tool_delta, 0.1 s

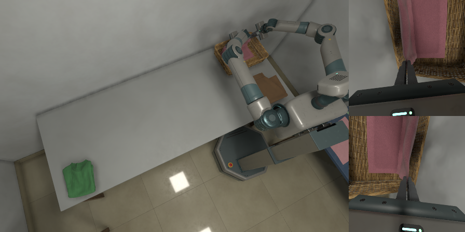R 698 1372 1215, -18 90 39, -39 -43 82, 4. L 479 1372 1112, -18 91 38, 39 42 -82, 4. Base. Camera 1519, 3 94 33, 100 -3 0

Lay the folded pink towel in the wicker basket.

R499480502500500500496 L501520503500500500496 B500500500
